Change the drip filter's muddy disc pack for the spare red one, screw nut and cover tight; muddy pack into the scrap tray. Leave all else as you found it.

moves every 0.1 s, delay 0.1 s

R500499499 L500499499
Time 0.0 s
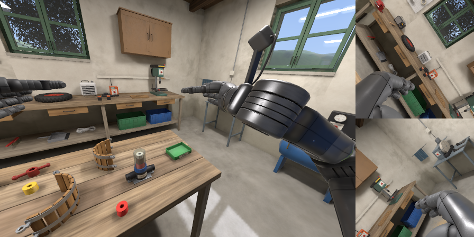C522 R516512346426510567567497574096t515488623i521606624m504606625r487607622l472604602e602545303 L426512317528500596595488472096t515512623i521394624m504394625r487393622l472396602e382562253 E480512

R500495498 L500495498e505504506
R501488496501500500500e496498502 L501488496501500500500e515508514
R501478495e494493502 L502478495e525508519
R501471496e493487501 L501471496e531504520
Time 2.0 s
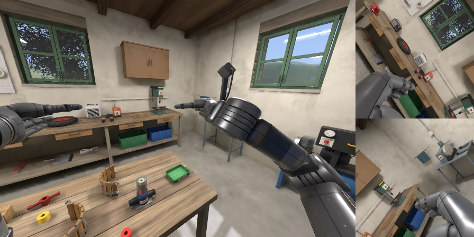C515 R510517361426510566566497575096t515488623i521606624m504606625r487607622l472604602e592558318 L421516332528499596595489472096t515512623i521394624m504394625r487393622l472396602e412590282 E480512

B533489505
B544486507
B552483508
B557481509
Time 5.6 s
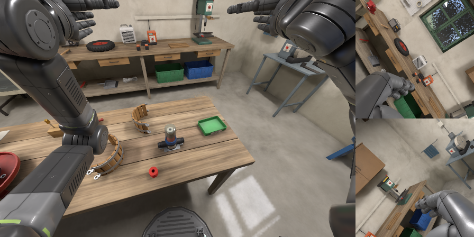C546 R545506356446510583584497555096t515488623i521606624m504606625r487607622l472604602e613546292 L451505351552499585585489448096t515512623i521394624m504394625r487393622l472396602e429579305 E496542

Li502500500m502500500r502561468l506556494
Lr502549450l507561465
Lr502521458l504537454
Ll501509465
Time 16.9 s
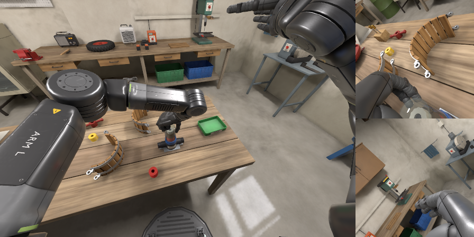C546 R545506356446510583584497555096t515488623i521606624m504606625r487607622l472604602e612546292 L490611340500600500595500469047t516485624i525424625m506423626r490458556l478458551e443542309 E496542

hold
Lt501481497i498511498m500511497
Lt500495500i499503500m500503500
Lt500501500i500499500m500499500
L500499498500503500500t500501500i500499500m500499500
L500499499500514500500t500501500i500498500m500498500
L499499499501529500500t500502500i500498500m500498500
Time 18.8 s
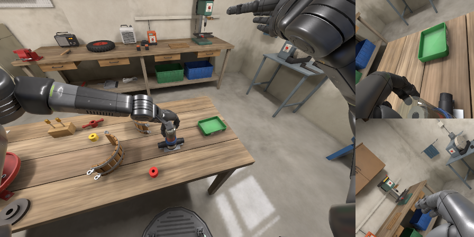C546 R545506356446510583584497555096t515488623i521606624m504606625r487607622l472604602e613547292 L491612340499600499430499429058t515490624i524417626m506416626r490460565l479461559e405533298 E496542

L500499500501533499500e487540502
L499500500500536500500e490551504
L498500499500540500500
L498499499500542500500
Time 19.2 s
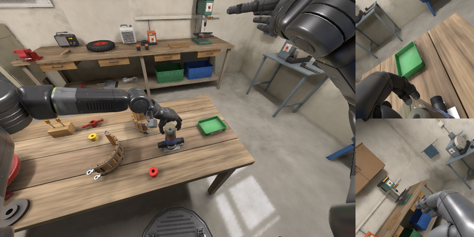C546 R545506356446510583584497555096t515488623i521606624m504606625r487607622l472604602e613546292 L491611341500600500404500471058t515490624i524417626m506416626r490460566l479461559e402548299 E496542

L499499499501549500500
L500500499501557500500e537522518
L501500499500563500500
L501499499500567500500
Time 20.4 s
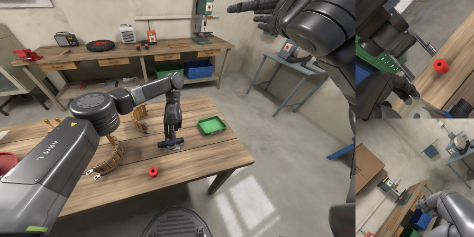C546 R545505356446510583584497555096t515488623i521606624m504606625r487607622l472604602e612546292 L490612340501600500506500600058t515490624i524417626m506416626r490460566l479461559e444557310 E496542

hold
Lt500496500i500504500m500504500
Lt500495500i500505500m500506500
hold
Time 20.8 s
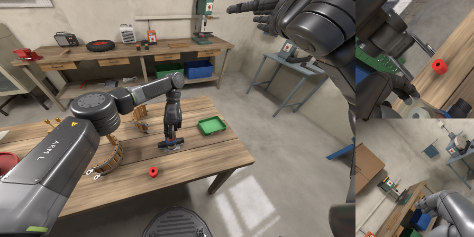C546 R545506356446510583584497555096t515488623i521606624m504606625r487607622l472604602e612546292 L490612341501600500506500600057t515489624i524418626m506417626r490460566l479461559e445556309 E496542

L499499499500498500500t500501500i500505500m500506500
L499499499500486500500t499500500i500501500m500502499
L499499499500471500500t500489499i499505499m500506498r500500499l500500499
L499499499501454500500t501476496i499510498m500510497r500500497l501500497e458503498
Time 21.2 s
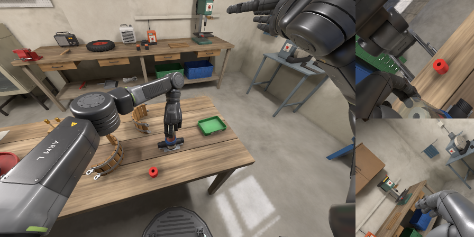C546 R545505356446510583584497555096t515488623i521606624m504606625r487607622l472604602e612546292 L490612341500600500496500600051t515488625i524422626m506422626r490460566l479461559e441557310 E496542

L499499500500442500500t503470493i498514497m500514496
L499498499500434500500r500500497l501499497e433501488
L499498499500432499500t503471493i498515497m499517495r500500497l501500498
L499498499500433499500l500500498e436492479
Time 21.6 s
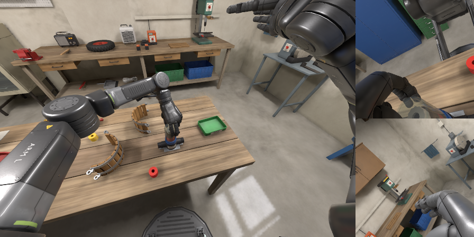C546 R545505356446510583584497555096t515488623i521606624m504606625r487607622l472604602e612546292 L491612341499600500438499578047t515485624i524422625m506422625r490460563l479461556e425558308 E496542

L499498499500435499500r500500497l500500498
L499498499501442499500e460472481
L499498499501450499500r500499497l500499498
L499498499501457499500e486461489
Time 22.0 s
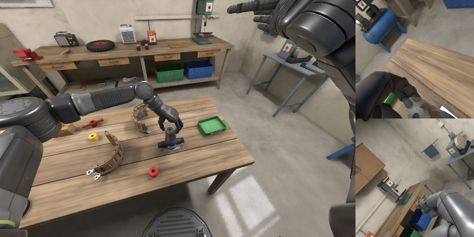C546 R545506356446510583584497555096t515488623i521606624m504606625r487607622l472604602e613546292 L491612341500600500400500499047t515485624i524422625m505422625r490460559l479460554e403550300 E496542

L499498500500460499500
L499498499500463500500m500516496r500499499l500499498
L499498499500465500500e504478499
L499499498500466500500e501501500
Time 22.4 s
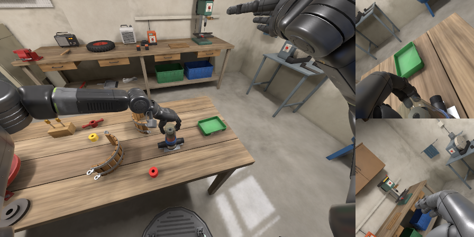C546 R545506356446510583584497555096t515488623i521606624m504606625r487607622l472604602e613546292 L491612341500600500410500455047t516485624i524422625m505422625r490459557l478459552e402539298 E496542

L499499499500461500500r499499499e499522504
L499498499500454500500
L499498499500446500500
L499498499500439500500
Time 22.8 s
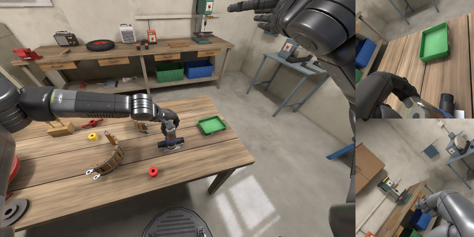C546 R545505356446510583584497555096t515488623i521606624m504606625r487607622l472604602e612546291 L491611340500600500449500414047t515484624i524422625m506422625r490458556l478459551e405543300 E496542

L499498500500434500500
L499498500500432500500e556507521
L499498499500432500500
L498498499500432501500e558509514
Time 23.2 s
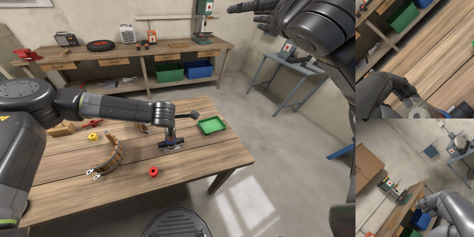C546 R545505356446510583584497555096t515488623i521606624m504606625r487607622l472604602e612546292 L491611341501600500518499402047t515485624i524423625m506423625r490458556l478459551e418545306 E496542

L499498498500434501500e557498509
L499498498500442501500e550488504
L499498498500455500500e536485500
L499498498500474500500
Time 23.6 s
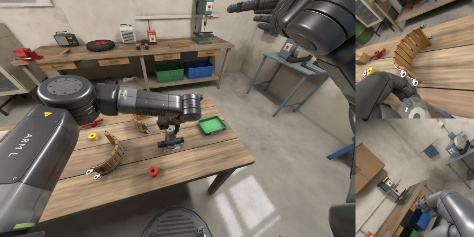C546 R545505356446510583584497555096t515488623i521606624m504606625r487607622l472604602e612546291 L490611341500600500589500454047t515485624i524423625m506423625r490458556l478459551e441543309 E496542

hold
hold
hold
Lt501473494i499513498m500514496r500499500
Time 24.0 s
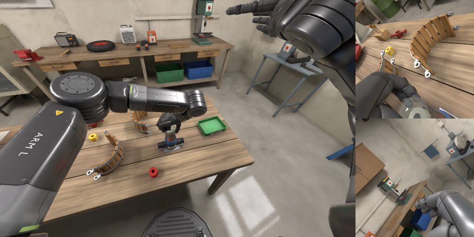C546 R545506356446510583584497555096t515488623i521606624m504606625r487607622l472604602e612546292 L490612341500600500595500469048t516485624i524422625m506422626r490458556l478459551e443543309 E496542

Lt500488499i500506500m500506499
Lt500501500i500499500m500500501r500501500
L499498499500503500500t500501500m500499500r500501500
L499499499500514500500t500501500i499499500m500499500
L499499499500529500500t500502500i500498500m500498499
L499499499500546500500t500503500i500497500m500496500e470485496
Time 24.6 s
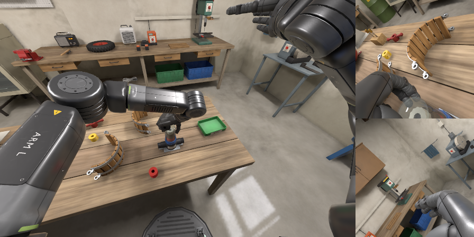C546 R545506356446510583584497555096t515488623i521606624m504606625r487607622l472604602e612546292 L490612341500600500589500453053t516488624i524420625m506420626r490459556l478459551e440542309 E496542

L499499499500558500500t499503500i500495500r500501504l500500503
L499499499500565500500i500498500m500498500l500501503e452484490
L499499499500567500500t499500500r500501507l501502506
L499498499500567499500l500501503e444493483
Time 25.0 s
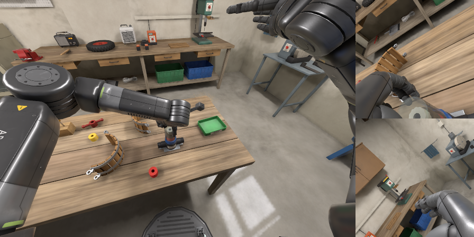C546 R545506356446510583584497555096t515488623i521606624m504606625r487607622l472604602e612546292 L490611341500600500540500408059t515490624i524416625m506417626r490460560l478459554e429537307 E496542

L499499498500567499500r500500504l500500503
L499498499500560499500m501500500r500500502l500500502e456498481
L499499499500553499500r500500502
L499499500500546499500e483488488
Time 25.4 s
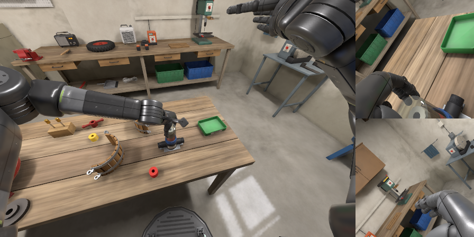C546 R545506356446510583584497555096t515488623i521606624m504606625r487607622l472604602e613546292 L491611340499600499452499412058t515490624i524417625m506417626r490460565l478460558e407535300 E496542

L499499500500541499500l501500501
L499498501501536499500
L500497500501533499500
L499499500501534500500l500500501e488537502
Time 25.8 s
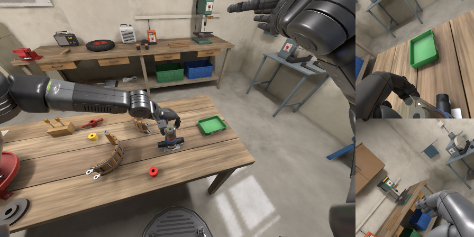C546 R545505356446510583584497555096t515488623i521606624m504606625r487607622l472604602e612546292 L491611340500600500416500445058t515490624i524417625m507417626r490460566l479460559e404534297 E496542

L499499499500537500500e489553504
L498500499500541500500
L499500499500544500500
L500498499501550500500
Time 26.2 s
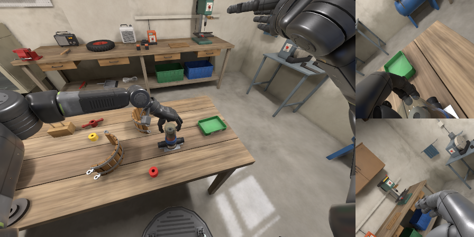C546 R545505356446510583584497555096t515488623i521606624m504606625r487607622l472604602e613546292 L491611341500600500400500492058t515490624i524417625m507417626r490460566l479461560e403551299 E496542

L500499499500558500500
L500499499500564500500e552515521
L500500499500567500500
L500499499501568500500e568498518
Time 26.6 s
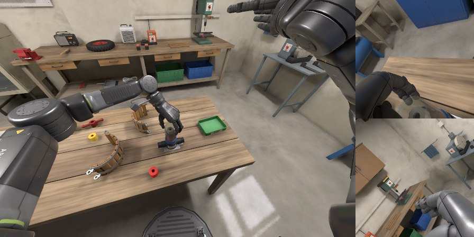C546 R545505356446510583584497555096t515488623i521606624m504606625r487607622l472604602e612546292 L490611341500600500417500556058t515490624i524417625m507417626r490460566l479461560e414558304 E496542

L500499498500567500500
L499498499501560501500
L499498499501552501500
L498499500501534502500e533493500
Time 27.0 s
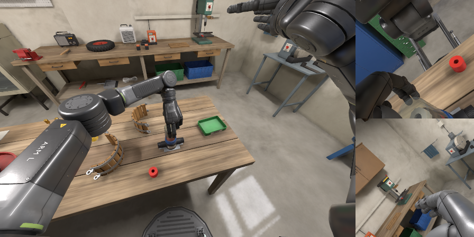C546 R545505356446510583584497555096t515488623i521606624m504606625r487607622l472604602e612546291 L491611340502600499492501600058t515490624i524417625m507417626r490460566l479461560e441558309 E496542

hold
L498499500501504501500
L498499499
hold
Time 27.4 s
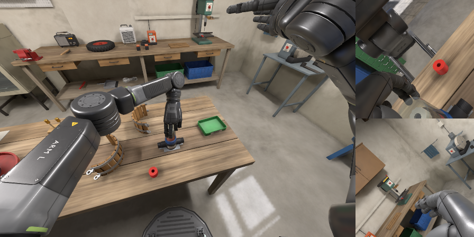C546 R545506356446510583584497555096t515488623i521606624m504606625r487607622l472604602e612546292 L491611341501600500506500600058t515490624i524417625m507417626r490460566l479461560e445556310 E496542

hold
Lt500495500i500504500m500505500
Li500505500
Lt500495500i500505500m500506500
L499499499500498500500t500501500i500505500m500501500
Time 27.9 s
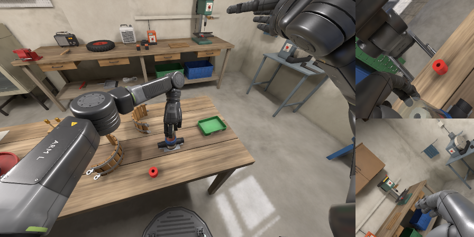C546 R545506356446510583584497555096t515488623i521606624m504606625r487607622l472604602e612546292 L490611341500600500506500600052t515487625i524420625m507420626r490460566l479461560e445556310 E496542

L499499499500486500500t500495500i500502500m500503499
L499499499500471500500t501483498i499507499m499508498r500500498l500500498
L499499500501454500500t502472494i498512498m499513496r500500497e459504498
L499499499500442500500t503471493i498514498m499514496l501500497
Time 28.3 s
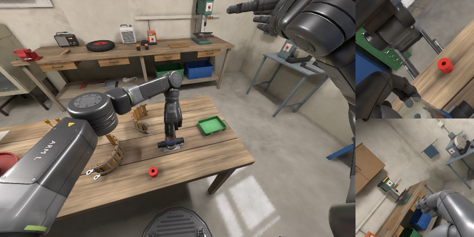C546 R545506356446510583584497555096t515488623i521606624m504606625r487607622l472604602e612546292 L490611341500600500483500599049t515485625i524422625m506422625r490460565l478460559e437558309 E496542

L499499499500435499500t503470493i499516497m500516496r500500497e433502488
L499498499500432499500t503471493r500500497l501499498
L499498499500433499500l501500498e436493479
L499498499500436499500r500500497l500500498
